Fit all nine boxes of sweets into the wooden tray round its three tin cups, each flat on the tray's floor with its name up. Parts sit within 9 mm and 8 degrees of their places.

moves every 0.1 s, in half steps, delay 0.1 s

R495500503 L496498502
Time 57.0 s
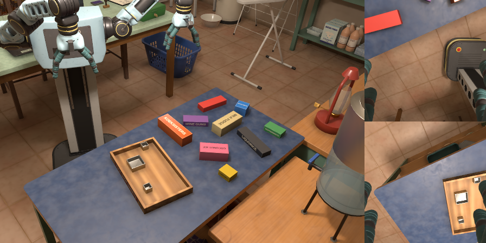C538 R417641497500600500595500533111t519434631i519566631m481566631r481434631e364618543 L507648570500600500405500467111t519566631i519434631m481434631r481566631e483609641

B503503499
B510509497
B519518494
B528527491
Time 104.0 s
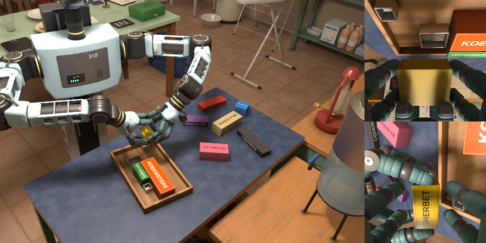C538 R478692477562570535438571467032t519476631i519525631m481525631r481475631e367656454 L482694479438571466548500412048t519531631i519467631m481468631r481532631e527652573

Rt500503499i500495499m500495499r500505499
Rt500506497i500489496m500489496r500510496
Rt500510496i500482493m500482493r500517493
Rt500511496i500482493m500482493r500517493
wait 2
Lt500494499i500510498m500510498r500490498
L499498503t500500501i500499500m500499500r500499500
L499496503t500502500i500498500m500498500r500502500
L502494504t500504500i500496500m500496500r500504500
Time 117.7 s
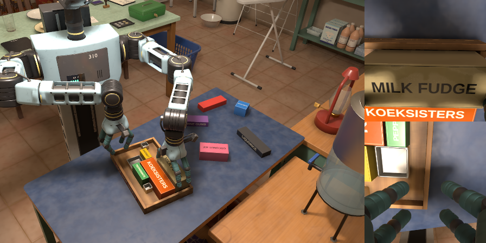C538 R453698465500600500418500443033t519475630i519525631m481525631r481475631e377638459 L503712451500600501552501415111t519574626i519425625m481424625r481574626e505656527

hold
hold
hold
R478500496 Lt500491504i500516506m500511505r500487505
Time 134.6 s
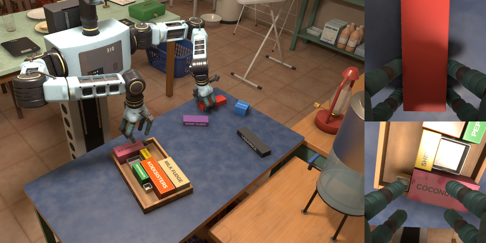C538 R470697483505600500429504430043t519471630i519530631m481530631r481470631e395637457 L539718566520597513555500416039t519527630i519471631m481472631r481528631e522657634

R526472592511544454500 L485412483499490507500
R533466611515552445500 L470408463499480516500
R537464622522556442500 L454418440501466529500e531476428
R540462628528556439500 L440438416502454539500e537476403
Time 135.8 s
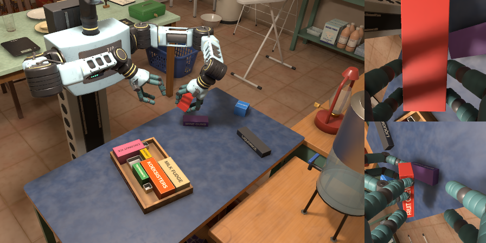C538 R485683527570571504429570495043t519470630i519530631m481530631r481470631e404631462 L510695527446582520580557481039t519527630i519472631m481472631r481528631e530653592

L430490410528464533500
L444492428521476523500
L460494451512484514500
hold
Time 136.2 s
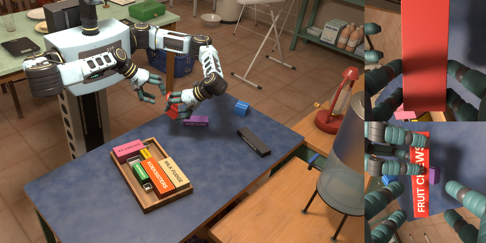C538 R485683527571571504429571496043t519470630i519530631m481530631r481470631e404631462 L500694513431570520572570502039t519527630i519472631m481472631r481528631e527656578

L490498489502496504500
hold
L498500501
hold
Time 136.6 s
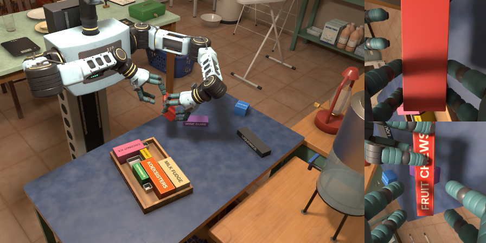C538 R485683527571571504429571496043t519470630i519530631m481530631r481470631e404631462 L499694512430568520570571504039t519527630i519472631m481472631r481528631e526656577

R500500500
R509508496
R518518491
R529528490498500501500
R534532492
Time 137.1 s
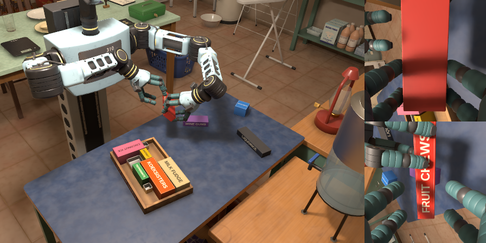C538 R487685526570571504429571496043t519470630i519530631m481530631r481470631e405633462 L499694512430568520570571504039t519527630i519472631m481472631r481528631e526656577

R532530497
R525526501
R514516502
hold
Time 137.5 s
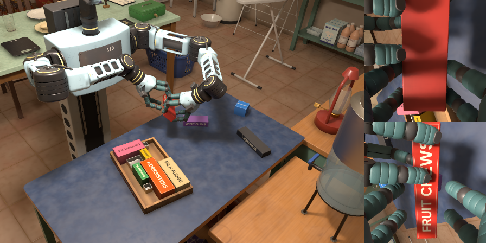C538 R492690525570571504429570495043t519470630i519530631m481530631r481470631e409636463 L499694512430568520570571504039t519527630i519472631m481472631r481528631e526656577

hold
hold
Rt500505500i500494500m500494500r500506500
Rt500511500i500488500m500488500r500512500
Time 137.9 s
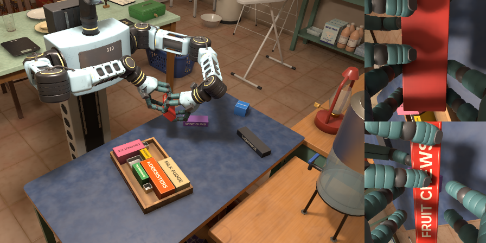C538 R493691525570571504429570495041t519471631i519529631m481529631r481471631e409636463 L499694512430568520570571504039t519527630i519472631m481472631r481528631e526656577

Rt500511500i500488500m500488500r500512500
Rt500501500i500497499m500497499r500502499
Rt500503499i500492498m500492498r500507498
Rt500508497i500485495m500485495r500514495
Rt500512496i500481493m500481493r500519493
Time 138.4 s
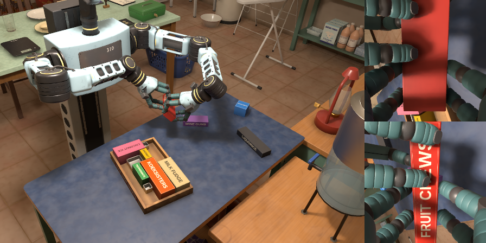C538 R493691525570571504429570495021t519481630i519519631m481519630r481481630e409636463 L499694512430568520570571504039t519527630i519472631m481472631r481528631e526656577

Rt500510497m500483493
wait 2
L498498501t500494499i500510498m500510498r500491498
L502494499t500501500i500501500m500499500r500499500
L513484496t500502500i500498500m500498500r500502500
L527472495499500498500t500504500i500496500m500496500r500504500
L546468502498500492500t500510500i500490500m500490500r500511500
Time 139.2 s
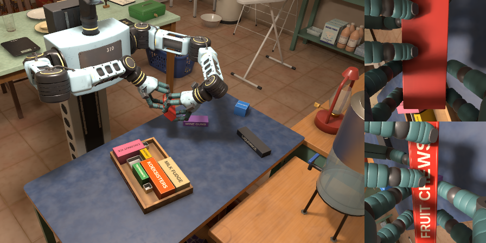C538 R493691525570571504429570495020t519481630i519518630m481518630r481481630e410636463 L501692512430568520570571504045t519530630i519469631m481469631r481530631e526655576

R497500499 L559474515496500484500t500522500i500478499m500478500r500523500
R496500487498496505500 L564496537493498468500t500531501i500470500m500470500r500531500
R493502468495494512500e480488496 L561518559488498450500t500525501i500474500m500474500r500527500
R491504442488488526500 L558540580483498430500t500515499i500480498
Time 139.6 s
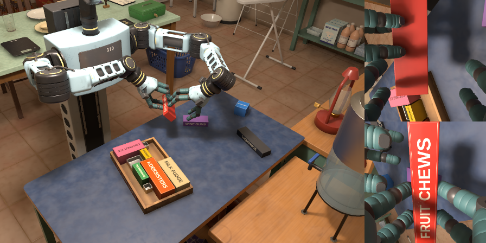C538 R492691524568573504427568493020t518482630i519519630m481518630r481482630e408636463 L512690516441579516580560504098t519561632i519446633m481441632r481559632e528652582

R492506421483482538500 L552554590478498417500i500483497
R487506408479474551500 L551558593478496417500i500494499e510480631
R486508402477468561500r500516494 L548556586479498423500i500500501e501494623
R486508402480462566500 L540548572485498443500i500503501e495500597
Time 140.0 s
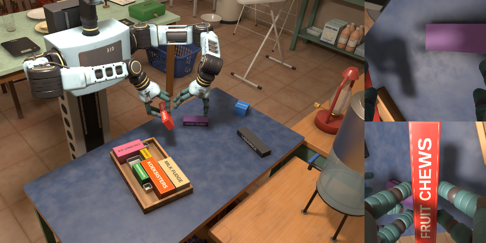C538 R491693509547588502414546476020t519482630i519519630m481518630r481482630e405633462 L522700530482598505598518501111t519566631i519432631m481434631r481566631e530649604

R486510402483460569500 L531536554489500461500
R484514405488462564500 L519522533496500478500
R483516412491466554500
R484520428495476538500 L501502506500500496500
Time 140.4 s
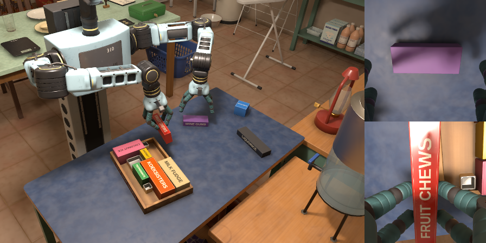C538 R488696493512599501412511455020t519482630i519519630m481518630r481482630e410635465 L527705537500600500600500501111t519566631i519434631m481434631r481566631e529650614

R487524444496484524500 L496500502
R492518466497492513500
hold
hold
